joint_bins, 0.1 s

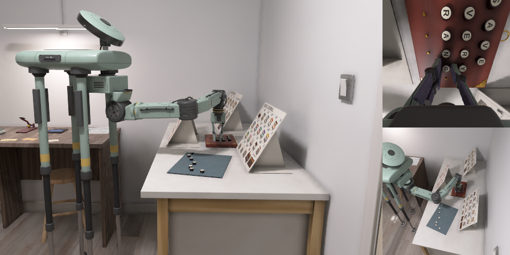R joints 7 93 -84 89 93 -96 -22, 669 343 44, 0 0 -100, 97 25 0, 21. Torso joints 609. Base. Camera 1022 -1515 462, -26 95 -19, 96 27 1

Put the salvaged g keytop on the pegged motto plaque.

128 129 129 128 129 127 128 66 128 128 128 128
